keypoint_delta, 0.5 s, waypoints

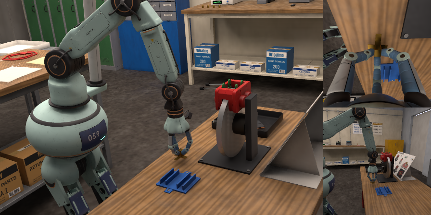R -1 701 1332, 0 100 0, 40 0 -92, 11, tips 0 -14 146, 13 10 146, -8 5 144. Base. Camera 749, -3 36 93, 100 10 0

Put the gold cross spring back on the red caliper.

R522314468504500491496500511t500504498i496493497m500500500 B500500500
